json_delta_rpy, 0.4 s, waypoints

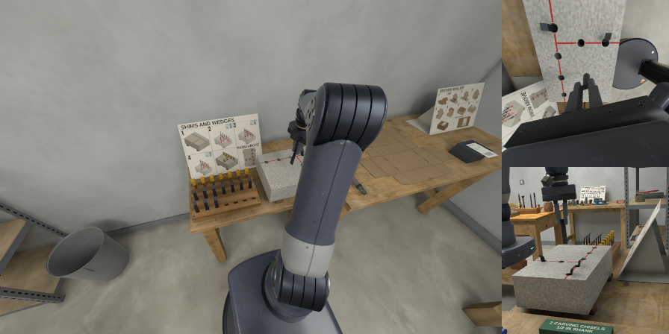R 492 -212 210, 1 1 -100, -96 -28 -1, 14. Base. Camera 17 131 699, 65 -18 -74, -27 -96 0

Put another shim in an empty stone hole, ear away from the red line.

{"arm": {"position": {"x": 12.1, "y": -77.2, "z": -2.7}, "rotation": {"roll": 0.0, "pitch": 0.1, "yaw": -15.8}, "grip": 0.00}, "base": {"forward": -0.1, "left": -0.1, "turn_left": 0.0}}
